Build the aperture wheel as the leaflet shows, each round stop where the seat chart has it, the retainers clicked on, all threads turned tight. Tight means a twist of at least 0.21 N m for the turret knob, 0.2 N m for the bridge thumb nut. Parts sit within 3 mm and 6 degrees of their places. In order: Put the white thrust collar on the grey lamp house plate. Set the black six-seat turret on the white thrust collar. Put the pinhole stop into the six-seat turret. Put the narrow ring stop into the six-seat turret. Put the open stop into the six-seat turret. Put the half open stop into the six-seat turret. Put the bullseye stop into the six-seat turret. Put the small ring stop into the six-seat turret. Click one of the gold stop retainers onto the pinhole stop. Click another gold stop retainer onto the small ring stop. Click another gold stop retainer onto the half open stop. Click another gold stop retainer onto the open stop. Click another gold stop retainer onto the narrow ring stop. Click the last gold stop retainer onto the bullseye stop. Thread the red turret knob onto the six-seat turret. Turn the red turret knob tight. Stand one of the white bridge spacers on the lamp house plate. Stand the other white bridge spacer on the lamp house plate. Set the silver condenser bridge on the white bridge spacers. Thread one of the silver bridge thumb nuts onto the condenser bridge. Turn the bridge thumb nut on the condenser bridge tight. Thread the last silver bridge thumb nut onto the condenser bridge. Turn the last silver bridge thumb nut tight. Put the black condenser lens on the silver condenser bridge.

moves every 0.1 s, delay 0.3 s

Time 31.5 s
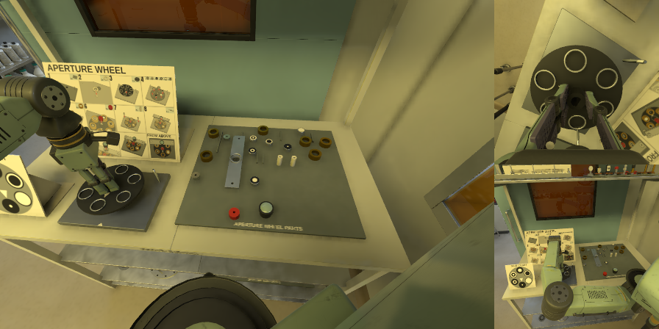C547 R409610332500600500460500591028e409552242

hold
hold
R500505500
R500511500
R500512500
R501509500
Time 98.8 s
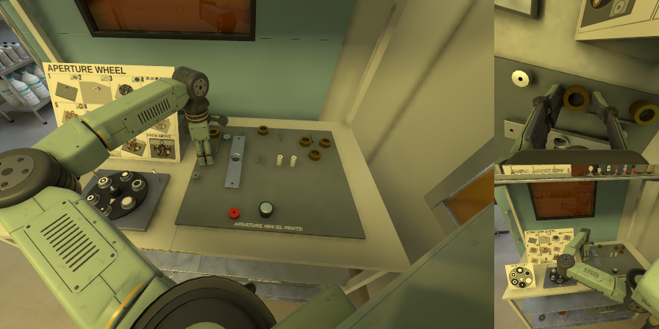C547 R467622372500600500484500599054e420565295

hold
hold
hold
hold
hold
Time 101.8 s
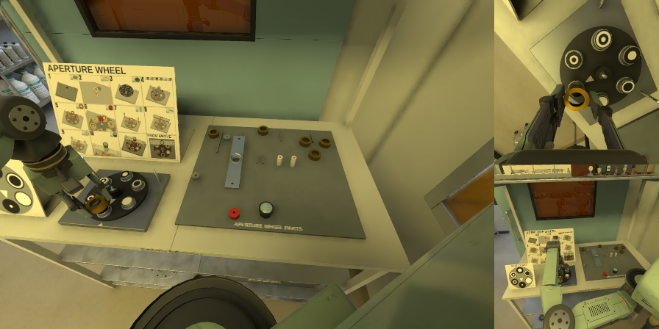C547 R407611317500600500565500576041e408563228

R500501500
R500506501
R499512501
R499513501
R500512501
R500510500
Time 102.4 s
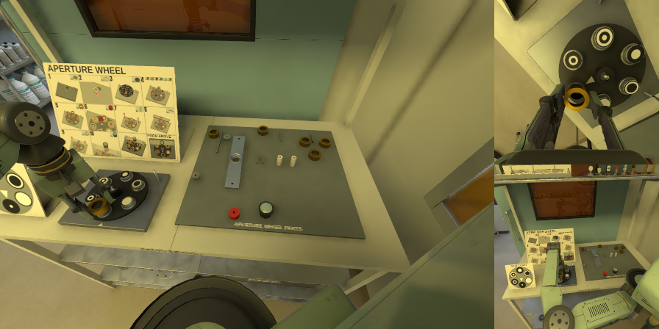C547 R407613317500600500565500576041e407564228

R500509500
R500508500
R500509500
R500509500
hold
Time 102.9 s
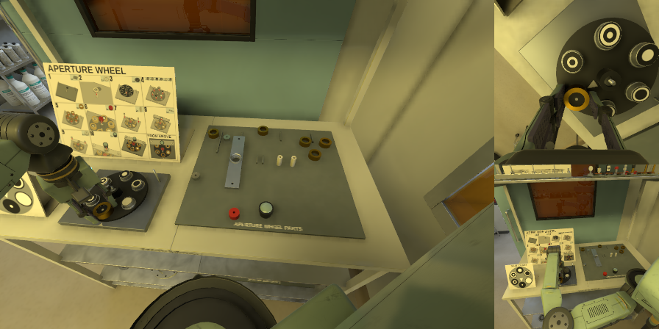C547 R407618317500600500565500576041e407566228

R500503501
R500499501
R500496501
R500494501
hold
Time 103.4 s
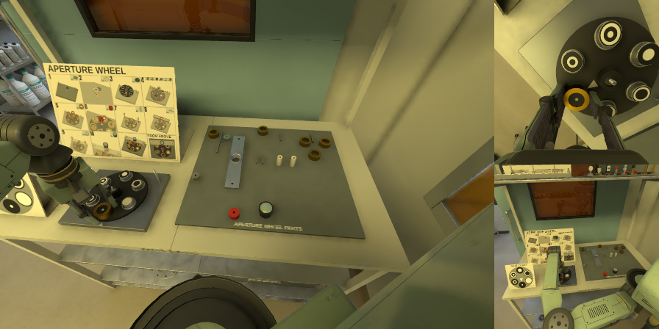C547 R407618317500600500565500576041e407566227

hold
hold
R500499501
R500501501502500500510
R500501501502500500509
hold
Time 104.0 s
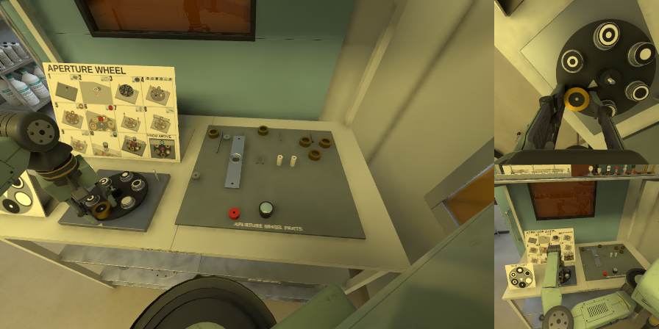C547 R407617317500600499565501576041e407565228

R500500499500500500500
R500499499
R500490500
R500479501
R504469503
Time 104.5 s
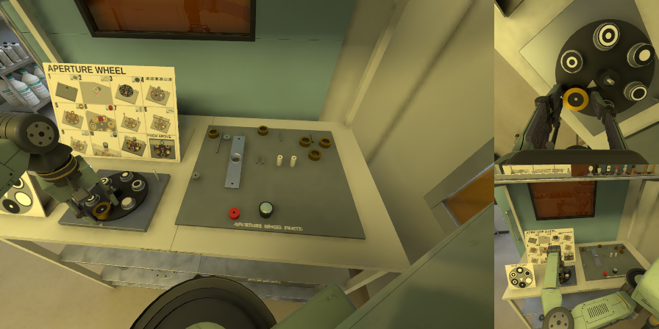C547 R407617317500600500566500576050e407566227

R509464507
R519472516
R530484525500500500504
R538496531
R542502534
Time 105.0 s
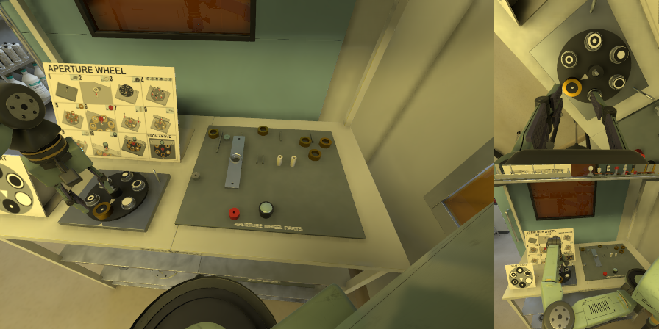C547 R411602321500600500565500576050e408558232

R543505535
R542506535
R543505535
R543505535
R542505535
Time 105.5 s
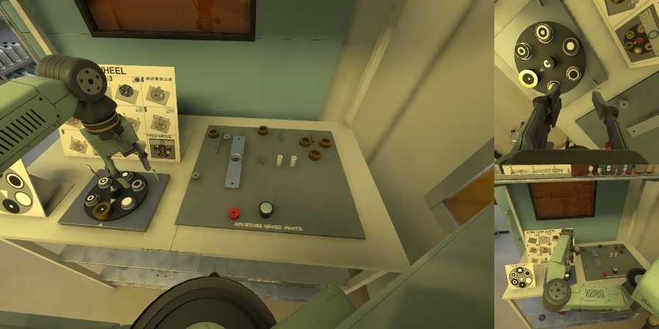C547 R433603339500600500565500576054e408554253

R543505535
R542505535
R542505535
R542504534
R543504534
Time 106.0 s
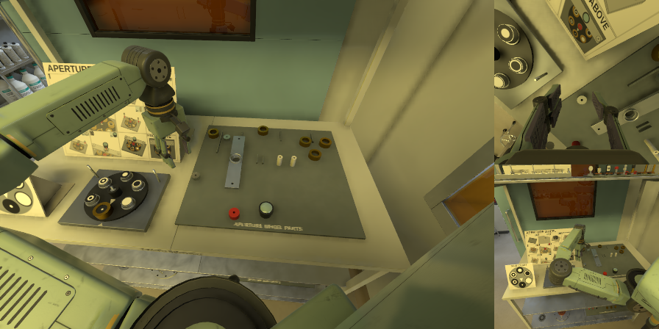C547 R456605358500600500565501576054e415553279

R542505535
R541505535
R542505535
R543505535
R542505534
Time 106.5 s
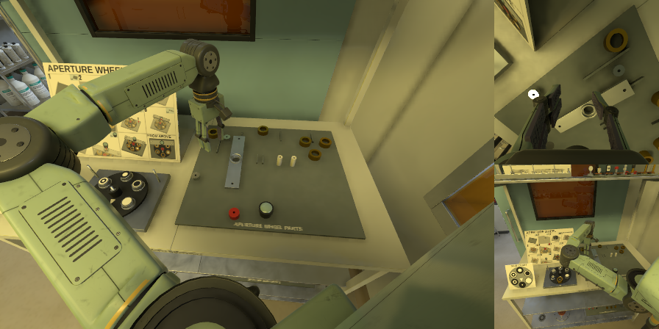C547 R479608377500600500565501576054e429553303

R543505535
R541505535
R540505534
R536504529
R531504525
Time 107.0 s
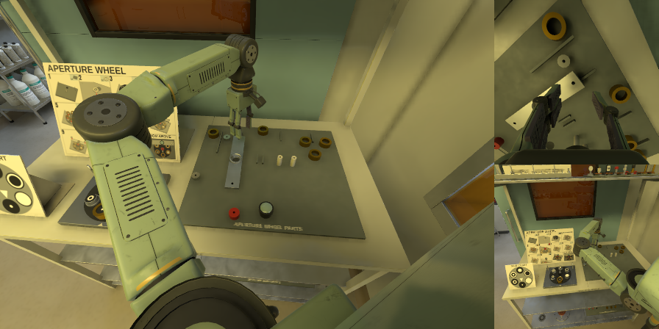C547 R503610396500600499565501576054e452557322

R521503519
R514502513
R506500507
hold
R500500500
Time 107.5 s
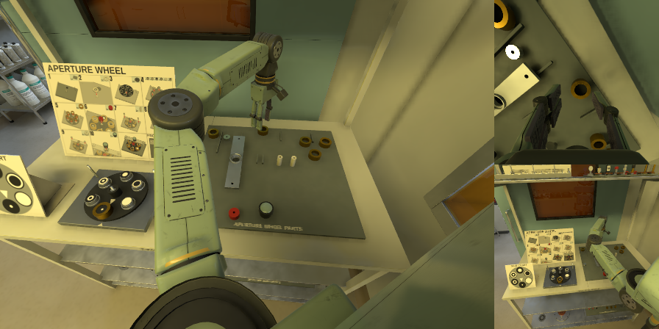C547 R517612408500600500565500576054e472560331

hold
R500502500
R500509500
R499518500
R499522500
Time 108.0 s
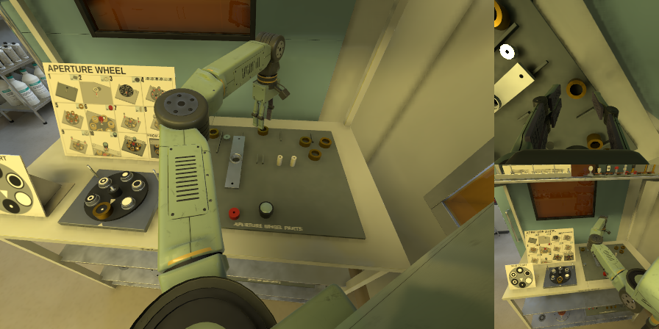C547 R518612409500600500565500576054e472560331

R500520500
R500512500
R500506500
hold
hold
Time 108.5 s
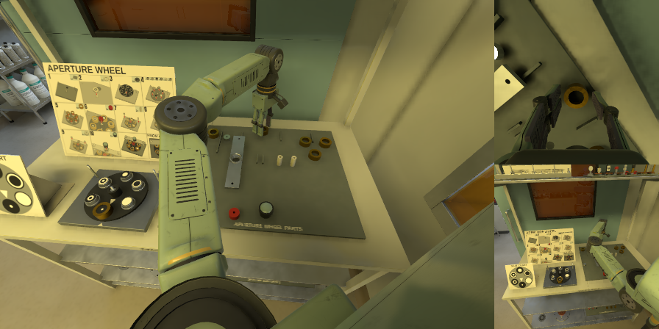C547 R518622409500600500566500576054e471564332

R499500500500500500477
hold
hold
hold
hold
hold
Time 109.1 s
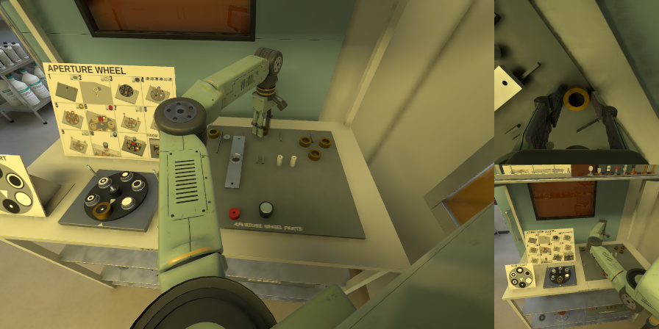C547 R518622409500600500566500576044e470564332

hold
hold
hold
hold
R499489498
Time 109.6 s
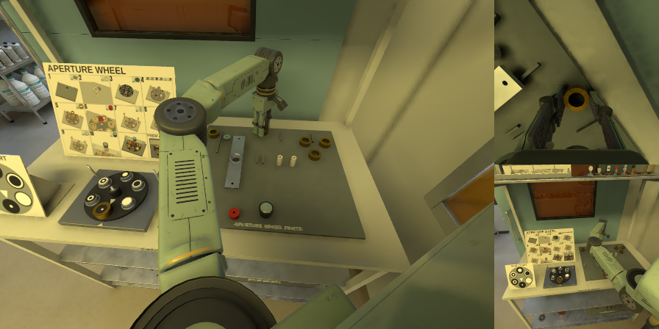C547 R518622409500600500566500576041e470564332

R496479496
R486473488
R476474480
R466480472
R460488467e453485473
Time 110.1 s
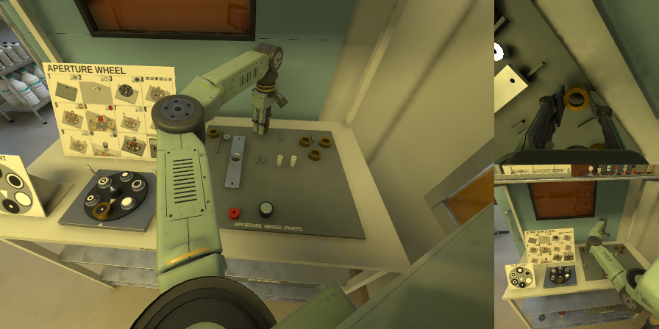C547 R516616408500600501565500576040e467560330

R457492465
R456492464
R456493464
R455493465
R456494466
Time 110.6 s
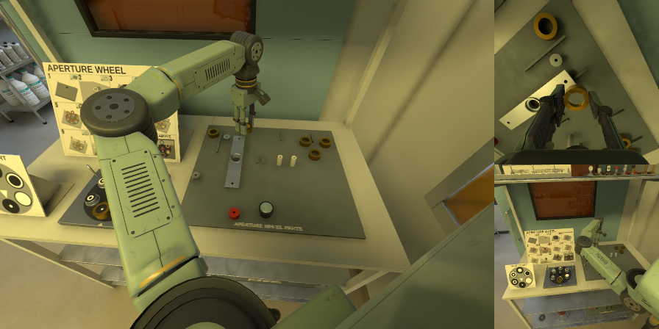C547 R497608391500600501565499576040e442553315

R456494466
R454495466
R454495467
R455496468
R454496469
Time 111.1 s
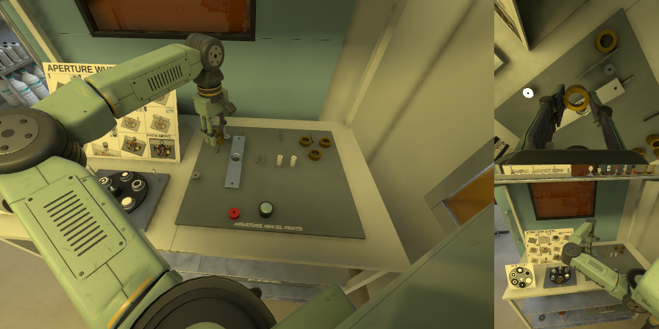C547 R473604372500600501565499576040e423551293

R453496469
R454497470
R453498471
R452499472
R450499472
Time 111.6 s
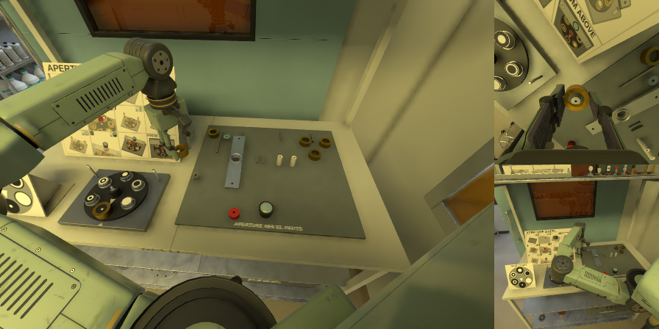C547 R448602355500600501566499576040e412552270

R450499473
R451500474
R450500474
R452501475
R453503475
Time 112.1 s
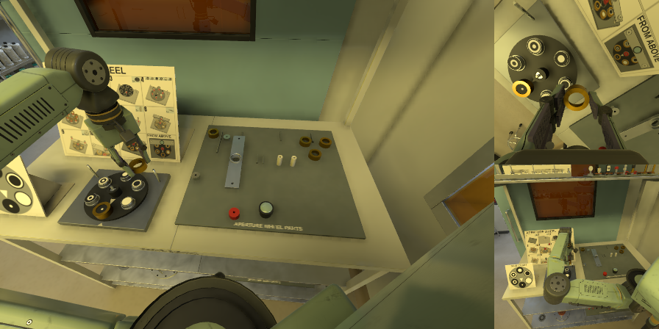C547 R421601340500600501566499575040e407556250

R461511479
R472518485
R484520492
R493517496
R499510499
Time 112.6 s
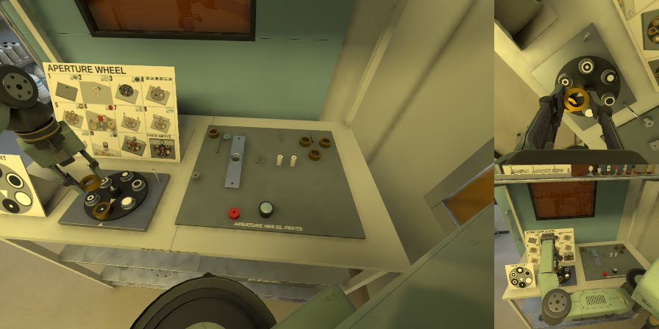C547 R398605327500600500565499576040e407561238

hold
hold
hold
R499506501
R499512501
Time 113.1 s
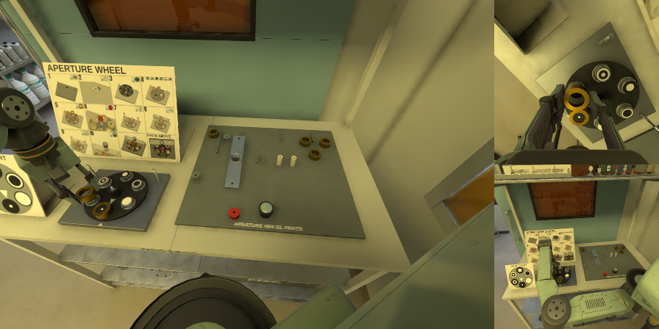C547 R395611326500600500566500576040e406563237

R499514500
R500513499
R500511500
R500509500
R500508500
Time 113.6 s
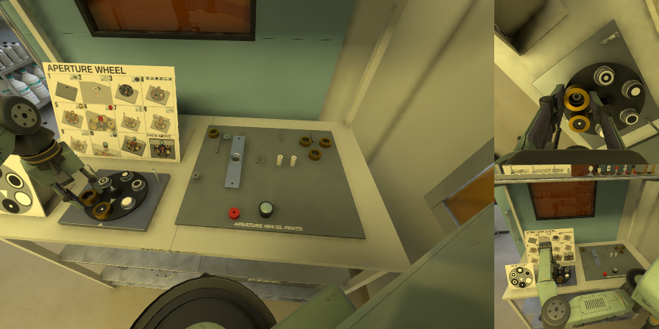C547 R395616326500600500565500576040e406566236

R500509500
R500509500
R500508500
R500503500
R500499500
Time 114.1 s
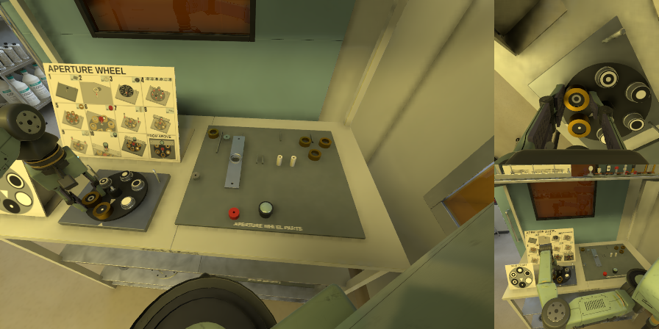C547 R395618326500600501566499576041e405567236

R500496500
R501494500
R500494500
hold
hold
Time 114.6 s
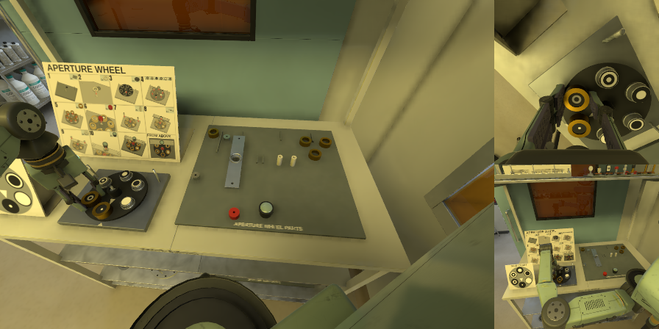C547 R395617326499600500565501576041e406566236

R500499500
R500501500500500499510
R500501500500500499509
hold
hold
R500499500
